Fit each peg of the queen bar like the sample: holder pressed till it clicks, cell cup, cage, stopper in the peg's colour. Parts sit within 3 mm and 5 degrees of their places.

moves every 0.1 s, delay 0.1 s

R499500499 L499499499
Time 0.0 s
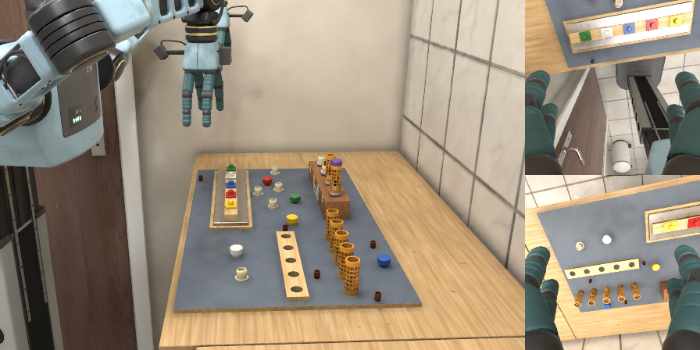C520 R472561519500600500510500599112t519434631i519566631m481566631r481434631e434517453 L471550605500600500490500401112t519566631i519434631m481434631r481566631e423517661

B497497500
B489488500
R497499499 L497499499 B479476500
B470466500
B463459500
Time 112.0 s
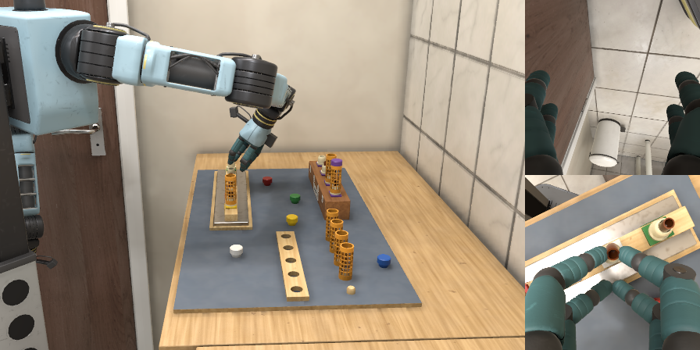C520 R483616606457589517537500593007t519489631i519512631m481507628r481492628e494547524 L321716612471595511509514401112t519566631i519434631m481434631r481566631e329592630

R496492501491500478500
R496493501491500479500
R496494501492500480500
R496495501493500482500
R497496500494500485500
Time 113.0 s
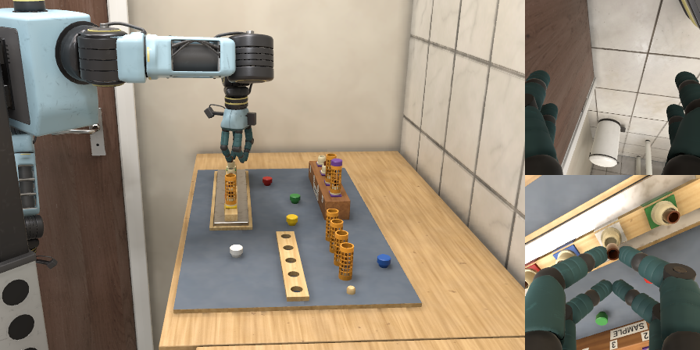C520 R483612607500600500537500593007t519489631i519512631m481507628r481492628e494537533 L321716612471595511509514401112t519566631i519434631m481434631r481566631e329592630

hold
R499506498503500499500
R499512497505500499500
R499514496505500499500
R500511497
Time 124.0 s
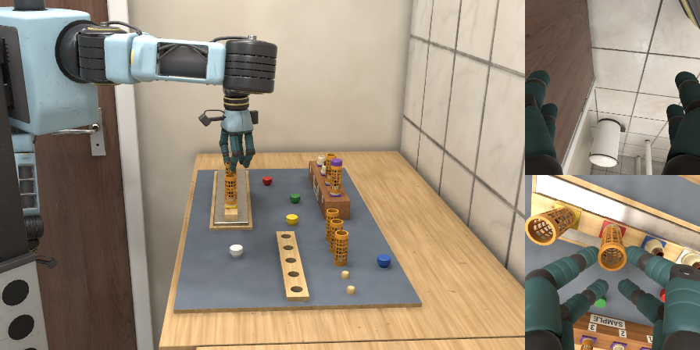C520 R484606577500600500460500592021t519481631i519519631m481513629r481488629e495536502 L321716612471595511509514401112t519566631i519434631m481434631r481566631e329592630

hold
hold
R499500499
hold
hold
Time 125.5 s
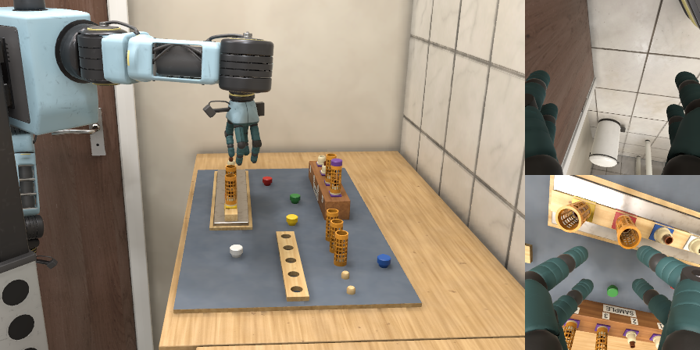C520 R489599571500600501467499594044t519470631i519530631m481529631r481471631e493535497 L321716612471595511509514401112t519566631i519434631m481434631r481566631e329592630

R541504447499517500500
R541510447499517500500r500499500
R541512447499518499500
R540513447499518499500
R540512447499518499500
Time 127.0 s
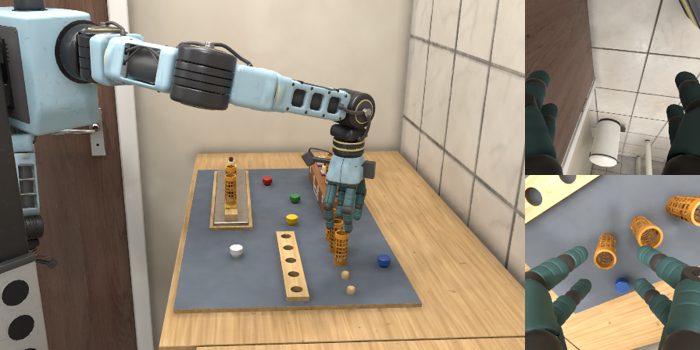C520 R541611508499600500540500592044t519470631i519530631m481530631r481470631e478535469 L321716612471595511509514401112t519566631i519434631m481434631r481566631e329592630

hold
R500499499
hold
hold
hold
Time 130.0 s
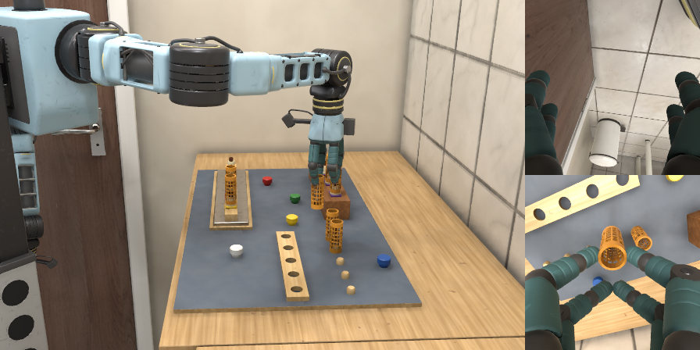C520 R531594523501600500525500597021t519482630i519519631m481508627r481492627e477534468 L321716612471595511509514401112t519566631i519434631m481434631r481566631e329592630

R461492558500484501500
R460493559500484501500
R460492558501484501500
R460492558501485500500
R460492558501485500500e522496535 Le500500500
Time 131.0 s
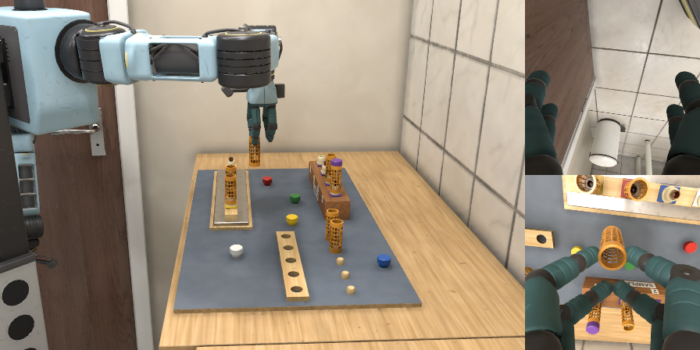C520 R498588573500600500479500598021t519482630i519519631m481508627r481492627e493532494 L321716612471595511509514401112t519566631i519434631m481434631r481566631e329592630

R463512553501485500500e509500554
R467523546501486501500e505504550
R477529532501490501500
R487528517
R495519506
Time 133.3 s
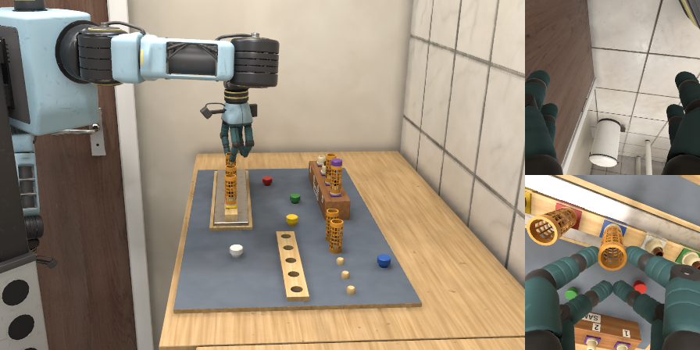C520 R483606593500600500460499592021t519482630i519519631m481508627r481492627e496537518 L321716612471595511509514401112t519566631i519434631m481434631r481566631e329592630

R499505499
hold
hold
R500499499t500506499i500490497
Rt500502500i500497499
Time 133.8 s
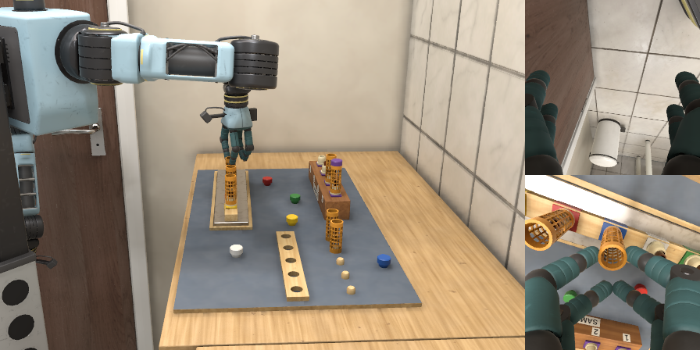C520 R483608593500600501460499592021t519482630i519519631m481508627r481492627e496538519 L321716612471595511509514401112t519566631i519434631m481434631r481566631e329592630

Rt500499500i500501500m500501500r500499500
R500498499t500497499i500503500m500503500r500497500
R500489499t500495500i500505500m500506501r500494501
R502479496t500488500i500512500m500517503r500483503
R511471484500505500500t500491500i500509500m500518503r500482503
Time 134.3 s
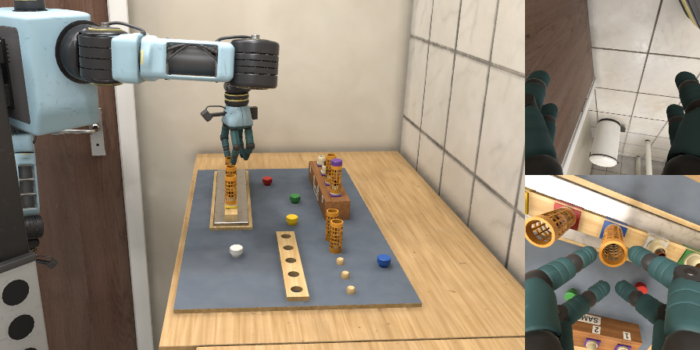C520 R483606593500600501460499592030t519477631i519523631m481512627r481488627e496538518 L321716612471595511509514401112t519566631i519434631m481434631r481566631e329592630

R523471469500510500500m500515503r500485503e499487466
R533481455500515500500t500499501
R539493448500517500500t500500501m500505501r500495501
R541504445499518500500
R542509445499518500500
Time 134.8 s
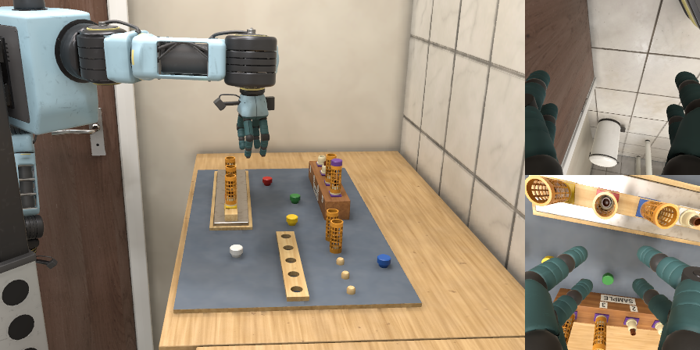C520 R495598578500600501476499597045t519470631i519531631m481529631r481471631e495534504 L321716612471595511509514401112t519566631i519434631m481434631r481566631e329592630

R541512446499517499500
R540513446499517499500
R540513445499517499500
R540512445499518500500
R540512446499518500500
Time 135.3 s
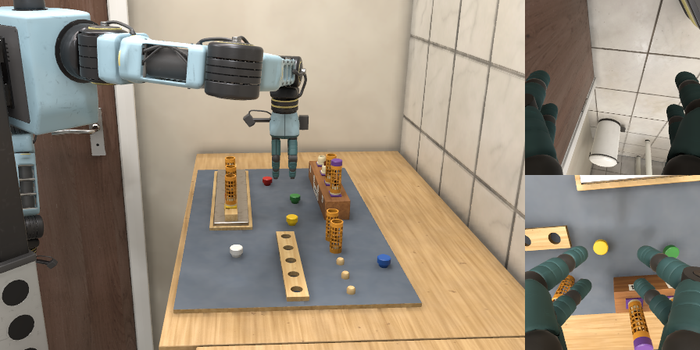C520 R514603555500600501502499600045t519470631i519531631m481530631r481470631e489535485 L321716612471595511509514401112t519566631i519434631m481434631r481566631e329592630

R540512446499518500500
R539512446499517499500
R539512446499517499500
R538512447499517499500
R536512449500516499500
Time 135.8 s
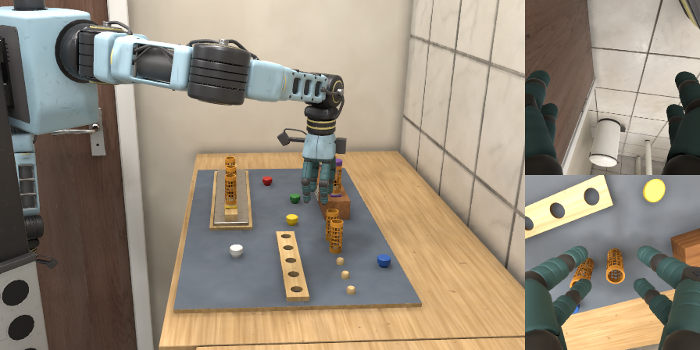C520 R532609532499600500528500596045t519470631i519531631m481530631r481470631e483535476 L321716612471595511509514401112t519566631i519434631m481434631r481566631e329592630

R530509458500514499500
R522507469500510499500
R512503483499506499500
hold
hold
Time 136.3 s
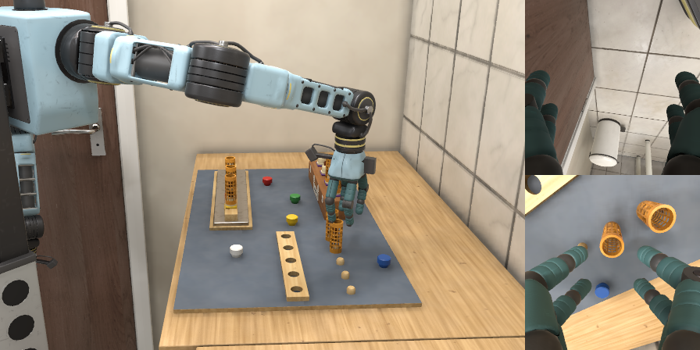C520 R543613517500600500544500590045t519470631i519531631m481530631r481470631e483535475 L321716612471595511509514401112t519566631i519434631m481434631r481566631e329592630

hold
hold
R499499500
R499504500t500512500i500488500m500488500r500512500
R498514500501500500500t500513500
R498519500t500505500i500492500m500492500r500508500
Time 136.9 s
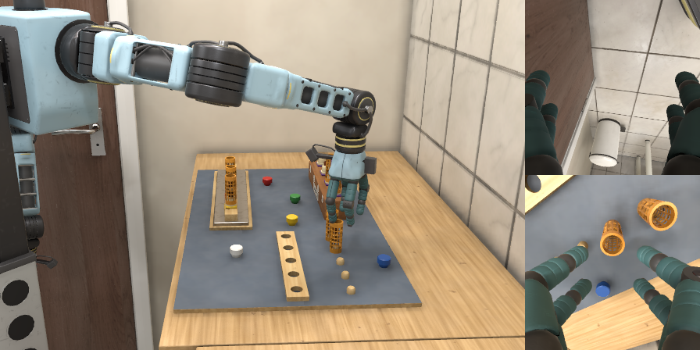C520 R543613517500600499544500590044t519470631i519530631m481530631r481470631e483536476 L321716612471595511509514401112t519566631i519434631m481434631r481566631e329592630

R498515500t500505498i500493498m500493498r500506498
R499508500t500502500i500497500m500497500r500503500
R498502500t500505499i500495499m500496499r500504499
Rt500507498i500491497m500492498r500508498
Rt500508497i500489496m500491497r500509497
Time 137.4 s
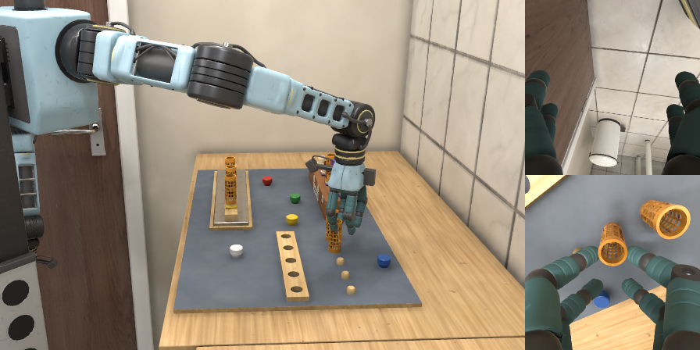C520 R543619517500600500544500590022t519481631i519519631m481517631r481483630e484536477 L321716612471595511509514401112t519566631i519434631m481434631r481566631e329592630

R499496500i500487496m500492497r500508497
R499489500t500508498m500495498r500505498
R498480500r500503499
R498472500i500488496
R496465503500499500500t500506498i500490497m500501501r500499501
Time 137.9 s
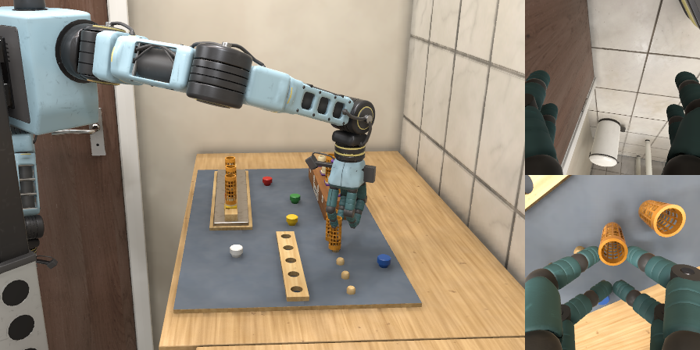C520 R543616517500600500544500590020t519483631i519519631m481508627r481492627e483536476 L321716612471595511509514401112t519566631i519434631m481434631r481566631e329592630

R493459508500497500500t500505499i500492498m500503502r500496502
R487459519500494500500t500503499i500494498m500505502r500495502
R479463532500490500500i500495499m500505502r500495502
R472471543500488500500t500502499i500496499m500505501r500495501
R468479550500486500500i500497499m500504501r500496501
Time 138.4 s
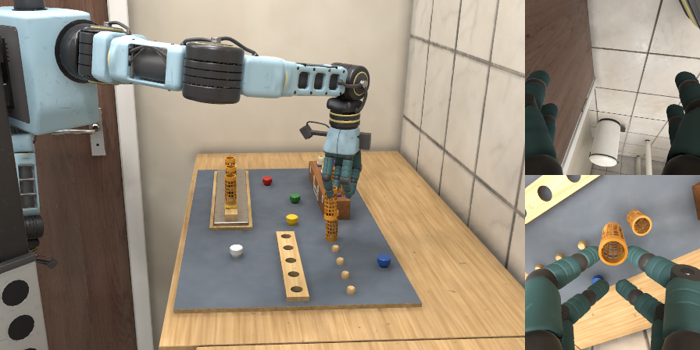C520 R540600523500600500539499592021t519482631i519519631m481511629r481488629e481534473 L321716612471595511509514401112t519566631i519434631m481434631r481566631e329592630

R466486553500486500500t500502500
R465490554500486501500t500504499i500492498m500498499r500502499
R465492554500486501500t500508498i500487496m500492498r500508498
R464492554500486501500t500509497i500486495m500491497r500509497
R464492554500486500500i500489496m500495498r500505498
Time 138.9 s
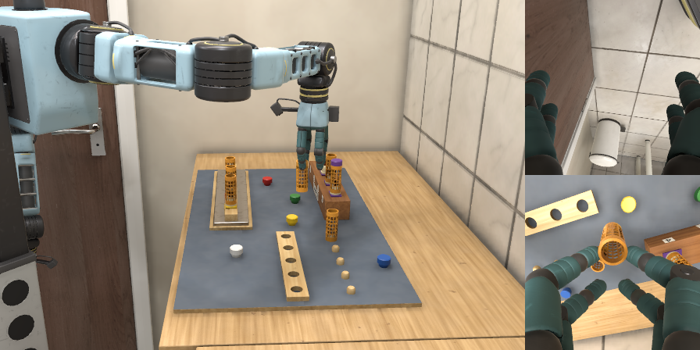C520 R527594543500600500521500598020t519482631i519519631m481514630r481486630e486534479 L321716612471595511509514401112t519566631i519434631m481434631r481566631e329592630

R464492553501486500500t500506498i500491497m500501500r500499500e517500531
R464493553501486500500t500504499i500493498m500504502r500496502e516499534
R464493553501486500500t500503499i500494498m500505502r500495502e516497540
R464493554500486501500i500495499m500505502r500495502
R464492554500486501500t500503499i500496499
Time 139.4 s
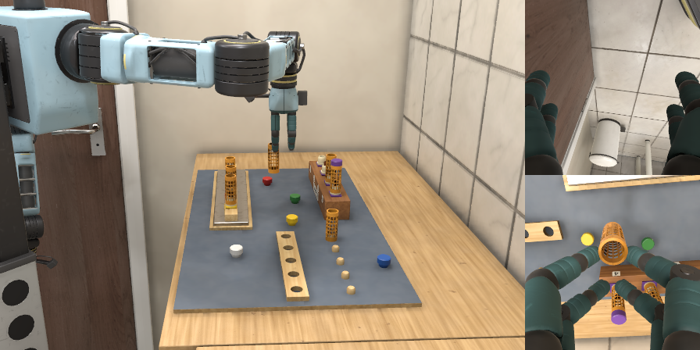C520 R510590568501600500498500600020t519482631i519519631m481511629r481489629e492535493 L321716612471595511509514401112t519566631i519434631m481434631r481566631e329592630

R464492554501486500500m500503501r500497501
R464493553501486500500t500502500i500496499
R464495553501486500500i500497499m500502500
R464499553501486500500r500498500e500500555
R466508550501486500500e497501551
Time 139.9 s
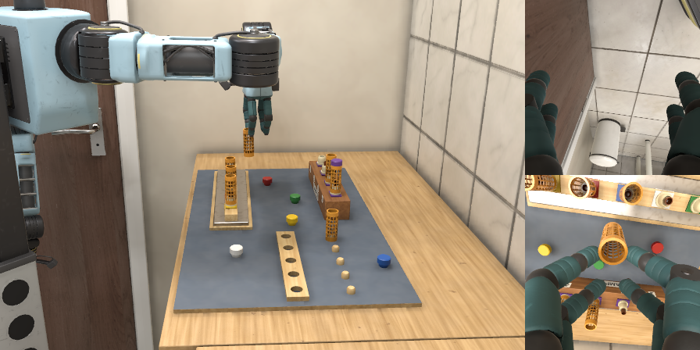C520 R495588591500600499477501597021t519482631i519519631m481515630r481485630e496535515 L321716612471595511509514401112t519566631i519434631m481434631r481566631e329592630

R469520545501487500500
R476528534501489500500
R485528520
R493522508
R498513501
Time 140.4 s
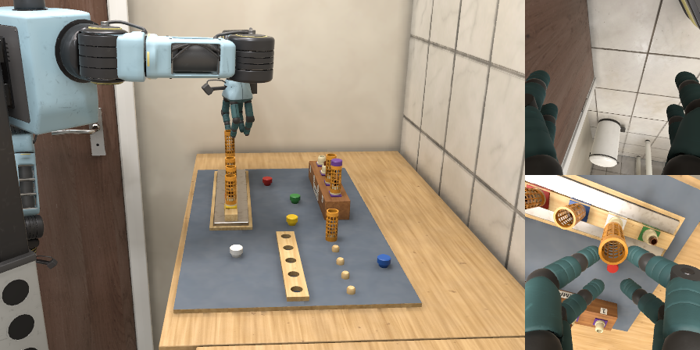C520 R482595610500600500460501592021t519482632i519520631m481516630r481484630e494538534 L321716612471595511509514401112t519566631i519434631m481434631r481566631e329592630

Rm500501500
hold
hold
hold
R502502499
R504504498500500501500m500499500
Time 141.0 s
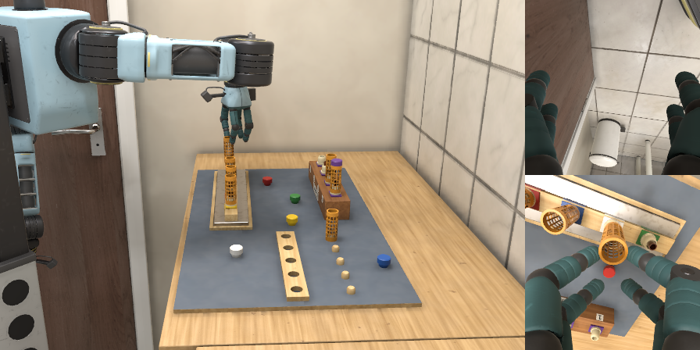C520 R482599610500600500460500592021t519482632i519520631m481516630r481483630e494539534 L321716612471595511509514401112t519566631i519434631m481434631r481566631e329592630

R504507498r500501500
R502509499
R500512499
R499513499
R499513499r500499500
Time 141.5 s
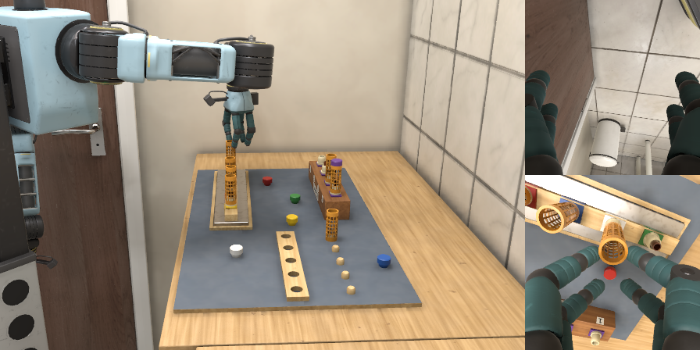C520 R483602610499600500460499592021t519482632i519520631m481516630r481484630e494540534 L321716612471595511509514401112t519566631i519434631m481434631r481566631e329592630

R499511499m500501500
R500510499
R500508499
R500505499
hold
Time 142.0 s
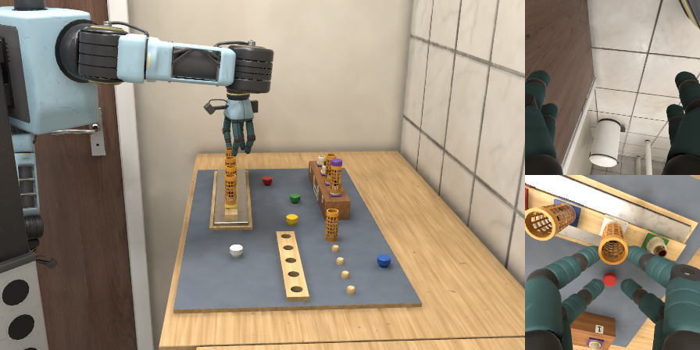C520 R483607610499600500460500592021t519482632i519520631m481516630r481483630e493543534 L321716612471595511509514401112t519566631i519434631m481434631r481566631e329592630

Rm500499500
Rr500501500
hold
Ri500497499
R499499499t500501500i500499500r500499500
R499498499t500499500i500501500m500502500r500498500
Rt500497500i500503500m500504500r500496500
R500497499t500495500i500505500m500506500r500494500
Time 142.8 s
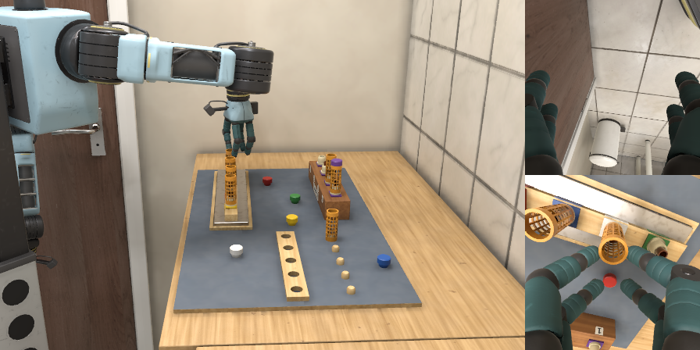C520 R483608610499600500460500592023t519481632i519521631m481516630r481483630e493543534 L321716612471595511509514401112t519566631i519434631m481434631r481566631e329592630

R500489498t500488500i500511500m500512501r500488501
R502480495i500508500m500511501
R511472483t500494499
R522471470r500496500e507485471
R532480457m500502500e507488459
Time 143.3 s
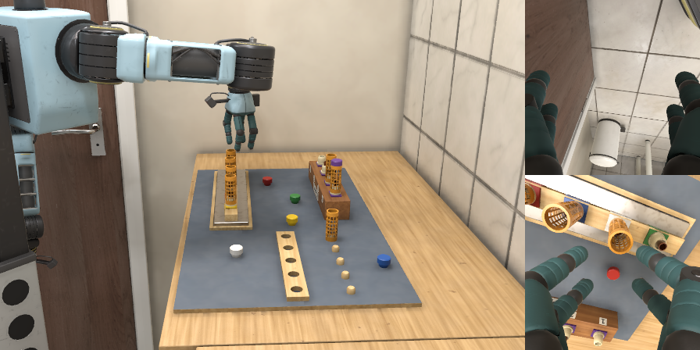C520 R484602609499600500460499592044t519470632i519530631m481528631r481472631e494541532 L321716612471595511509514401112t519566631i519434631m481434631r481566631e329592630

R537493449499500500500e505491452
R540504445m500501500
R541510445
R541512445
R540513445
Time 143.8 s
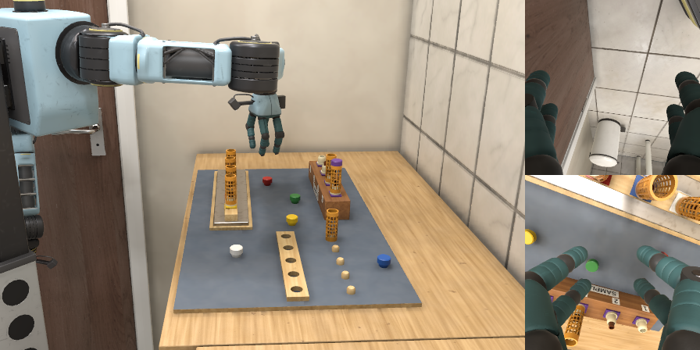C520 R502599586499600500460499592044t519470631i519530631m481530631r481470631e496538512 L321716612471595511509514401112t519566631i519434631m481434631r481566631e329592630

R539513445
R539513446
R540513446
R540512446
R540512446e490496476
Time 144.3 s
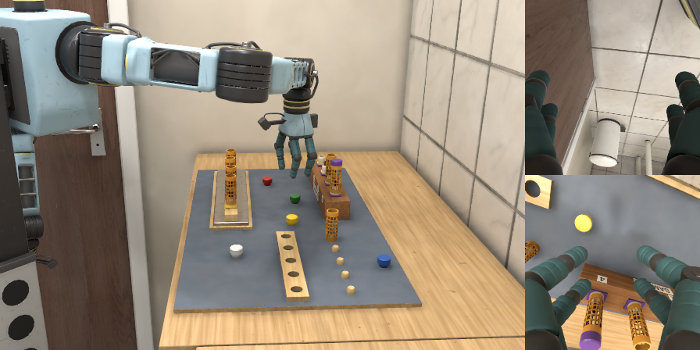C520 R520605563499600500460499592044t519470631i519530631m481530631r481470631e492538494 L321716612471595511509514401112t519566631i519434631m481434631r481566631e329592630

R540512446
R539512447
R536512450
R529509459
R521507470
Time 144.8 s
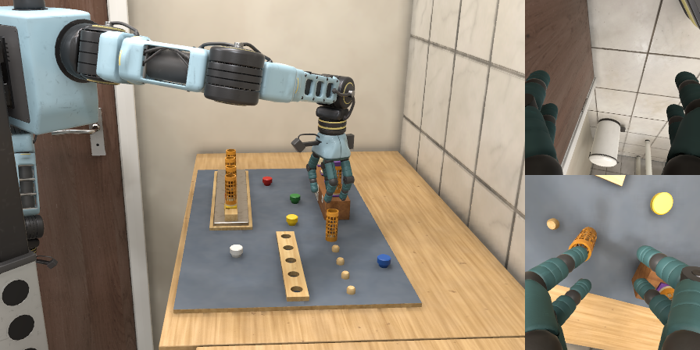C520 R538611540499600500460499592044t519470631i519530631m481530631r481470631e489537485 L321716612471595511509514401112t519566631i519434631m481434631r481566631e330592630

R512503483
hold
hold
hold
hold
hold
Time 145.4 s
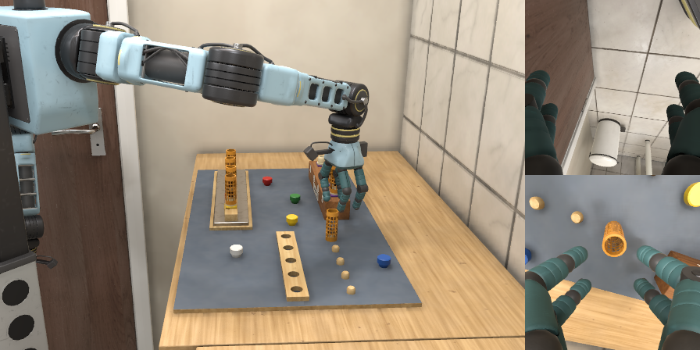C520 R543612535499600500460500592044t519470631i519530631m481530631r481470631e488538484 L321716612471595511509514401112t519566631i519434631m481434631r481566631e330592630

hold
R498499501
hold
hold
R498499500
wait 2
R498509500500500499500t500506500i500493500m500494500r500506500
R498518500t500512500i500487500m500488500r500512500
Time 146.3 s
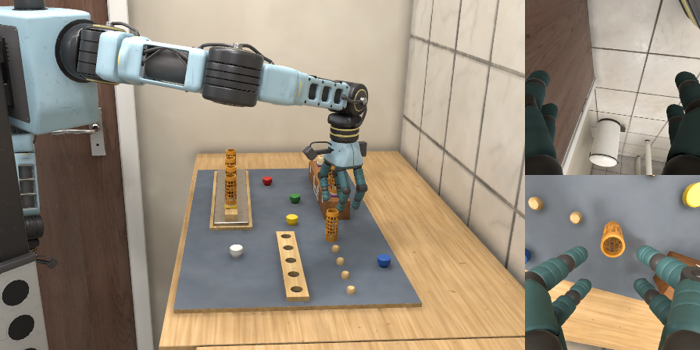C520 R542612535499600500460500592044t519470631i519530631m481530631r481470631e488538484 L321716612471595511509514401112t519566631i519434631m481434631r481566631e330592630

R498519500t500512500r500512500
R499512501t500503500i500494499m500494499r500506499
R499505501t500503500i500497500m500496500r500504500
Rt500503499i500495498m500496499r500504499
Rt500507498i500490497m500492497r500508497
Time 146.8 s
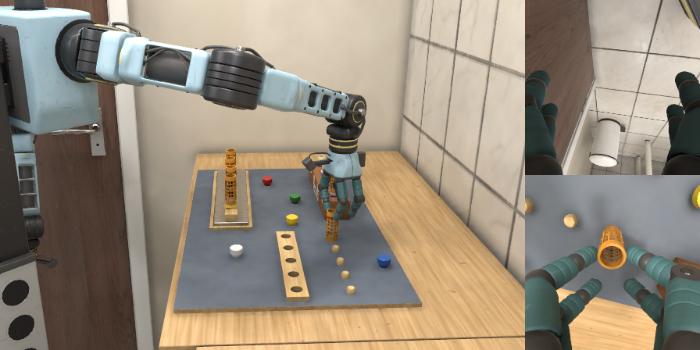C520 R542618535500600500460500592024t519480631i519519631m481519631r481481631e489539486 L321716612471595511509514401112t519566631i519434631m481434631r481566631e330592630

R499498499t500509497i500486495m500488496r500511496
R499492499
R498485500t500509497i500486495r500506498
R498476500
R497469502
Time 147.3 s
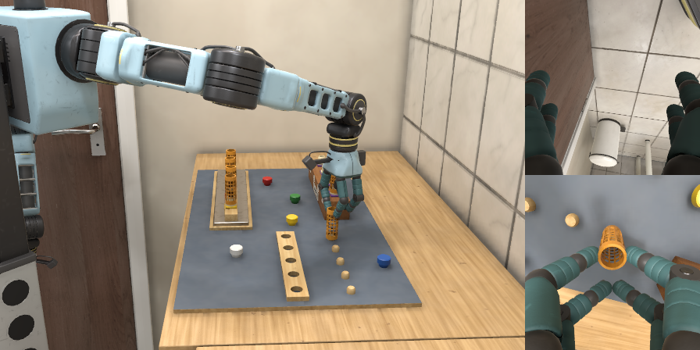C520 R542617535500600500460500592020t519482631i519518631m481508627r481492627e488539485 L321716612471595511509514401112t519566631i519434631m481434631r481566631e330592630

R493464509
R486462519t500508498i500487496m500501500r500500501
R476468534t500507498
R469475546i500488496
R464483554500500500500t500506499i500490497m500502501r500498501e511498519
